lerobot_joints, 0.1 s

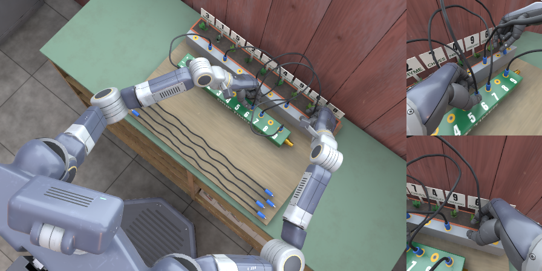R joints 37 68 -64 55 77 -48 18, 716 -198 114, 10 53 -84, 99 -6 8, 6, tips 15 31 125, 16 62 125, 6 43 73, -10 40 65, -21 39 58. L joints 13 58 -53 59 65 -52 15, 647 -38 83, -11 -52 -85, -94 33 -8, 6, tips 15 -32 124, 15 -62 125, 7 -44 70, -10 -40 65, -21 -40 58. Torso joints 587. Base. Camera 170 -211 1363, 21 17 -96, 64 -77 1
{"right_j1.pos": 36.6, "right_j2.pos": 68.2, "right_j3.pos": -64.4, "right_j4.pos": 55.0, "right_j5.pos": 76.9, "right_j6.pos": -47.9, "right_j7.pos": 18.3, "right_grip.pos": 6, "right_thumb_x.pos": 14.7, "right_thumb_y.pos": 31.3, "right_thumb_z.pos": 124.8, "right_index_x.pos": 15.5, "right_index_y.pos": 61.6, "right_index_z.pos": 125.5, "right_middle_x.pos": 5.9, "right_middle_y.pos": 43.4, "right_middle_z.pos": 73.2, "right_ring_x.pos": -9.9, "right_ring_y.pos": 40.1, "right_ring_z.pos": 65.2, "right_little_x.pos": -21.2, "right_little_y.pos": 39.2, "right_little_z.pos": 58.2, "left_j1.pos": 13.1, "left_j2.pos": 58.4, "left_j3.pos": -53.3, "left_j4.pos": 58.8, "left_j5.pos": 64.7, "left_j6.pos": -52.1, "left_j7.pos": 15.3, "left_grip.pos": 6, "left_thumb_x.pos": 14.9, "left_thumb_y.pos": -32.0, "left_thumb_z.pos": 124.4, "left_index_x.pos": 15.3, "left_index_y.pos": -61.6, "left_index_z.pos": 125.5, "left_middle_x.pos": 6.6, "left_middle_y.pos": -44.5, "left_middle_z.pos": 70.0, "left_ring_x.pos": -9.8, "left_ring_y.pos": -39.7, "left_ring_z.pos": 65.4, "left_little_x.pos": -21.3, "left_little_y.pos": -39.6, "left_little_z.pos": 58.3, "t1.pos": 587.2, "forward.pos": 0.0, "left.pos": 0.0, "turn_left.pos": 0.0}

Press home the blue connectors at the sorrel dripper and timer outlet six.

{"right_j1.pos": 36.7, "right_j2.pos": 68.1, "right_j3.pos": -64.5, "right_j4.pos": 55.1, "right_j5.pos": 76.9, "right_j6.pos": -47.9, "right_j7.pos": 18.3, "right_grip.pos": 7, "right_thumb_x.pos": 15.3, "right_thumb_y.pos": 31.5, "right_thumb_z.pos": 124.7, "right_index_x.pos": 15.3, "right_index_y.pos": 62.1, "right_index_z.pos": 125.5, "right_middle_x.pos": 6.0, "right_middle_y.pos": 43.3, "right_middle_z.pos": 74.6, "right_ring_x.pos": -10.0, "right_ring_y.pos": 40.0, "right_ring_z.pos": 65.7, "right_little_x.pos": -21.2, "right_little_y.pos": 39.0, "right_little_z.pos": 59.5, "left_j1.pos": 13.2, "left_j2.pos": 58.2, "left_j3.pos": -53.3, "left_j4.pos": 59.0, "left_j5.pos": 64.6, "left_j6.pos": -51.9, "left_j7.pos": 15.3, "left_grip.pos": 7, "left_thumb_x.pos": 14.6, "left_thumb_y.pos": -31.5, "left_thumb_z.pos": 124.4, "left_index_x.pos": 15.5, "left_index_y.pos": -61.5, "left_index_z.pos": 125.5, "left_middle_x.pos": 5.5, "left_middle_y.pos": -44.5, "left_middle_z.pos": 75.5, "left_ring_x.pos": -9.9, "left_ring_y.pos": -39.8, "left_ring_z.pos": 66.1, "left_little_x.pos": -21.2, "left_little_y.pos": -38.8, "left_little_z.pos": 59.0, "t1.pos": 587.4, "forward.pos": 0.0, "left.pos": 0.0, "turn_left.pos": 0.0}
